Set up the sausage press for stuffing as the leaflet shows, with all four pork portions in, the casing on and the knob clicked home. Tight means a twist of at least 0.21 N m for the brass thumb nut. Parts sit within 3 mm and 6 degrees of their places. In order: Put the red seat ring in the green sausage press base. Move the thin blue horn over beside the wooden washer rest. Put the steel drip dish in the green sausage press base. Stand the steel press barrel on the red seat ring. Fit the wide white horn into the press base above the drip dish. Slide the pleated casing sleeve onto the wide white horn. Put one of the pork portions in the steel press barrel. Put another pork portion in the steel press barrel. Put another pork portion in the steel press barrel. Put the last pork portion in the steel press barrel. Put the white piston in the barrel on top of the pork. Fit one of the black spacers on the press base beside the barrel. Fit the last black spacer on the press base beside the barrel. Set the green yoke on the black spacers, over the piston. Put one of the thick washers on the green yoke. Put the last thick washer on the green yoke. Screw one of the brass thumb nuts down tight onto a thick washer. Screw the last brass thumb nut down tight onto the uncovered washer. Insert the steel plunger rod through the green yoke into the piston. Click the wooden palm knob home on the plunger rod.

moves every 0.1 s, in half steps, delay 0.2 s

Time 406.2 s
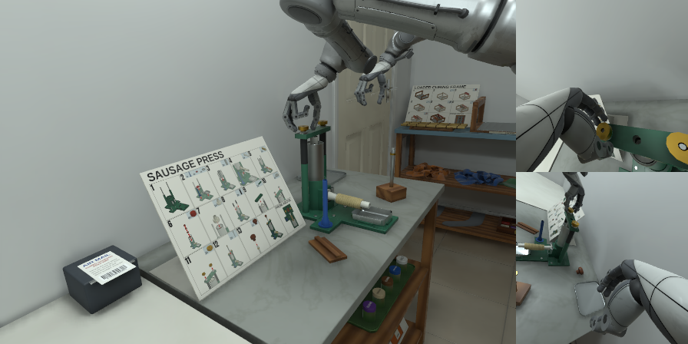C517 R608537570500600500400501492045t514520634i525581635m507581635r489543571e711463542 L531542491502600501600498509038t514477634i525422635m507422635r489457571e527467408

L502494496497430502500e559468563
L502492496498472504500
hold
hold
hold
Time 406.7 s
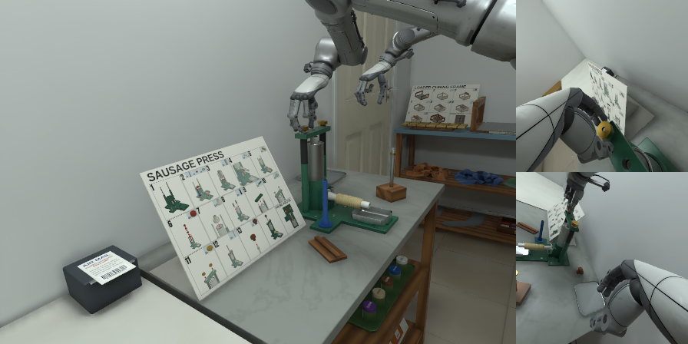C517 R608537570500600500400500492045t514520634i525581635m507581635r489543571e711463542 L531542491500600500575500566038t514477634i525422635m507422635r489457571e540461424

hold
L502498499500502500500t500497500i500502500m500503500
L500498497500504500500t501496500i500504500m500505500
L500500497500504500500t501496500m500505500
L500500497500504500500t501496500i500504500m500505500
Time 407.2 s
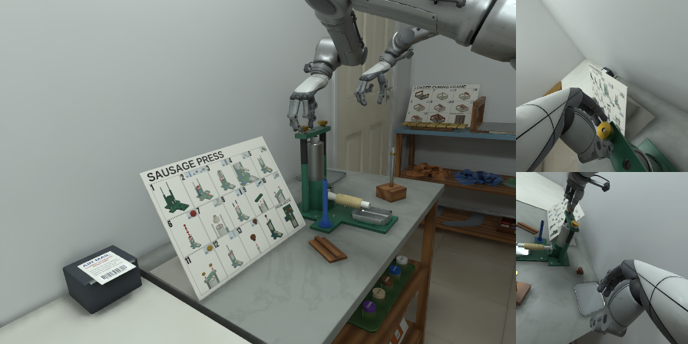C517 R608537570500600500400500492045t514520634i525581635m507581635r489543571e711463542 L531542491500600500576500565036t514475634i525423635m507423635r489457571e540461424

L500498497500506500500i500504500m500505500
L500498497500506500500t501497500i500504500m500502500
L500498497502508499500t501497500i500499500m500499500
L500498497502514499500t501496500i500499500
L500498497501532502500t500497499i500503499m500504499
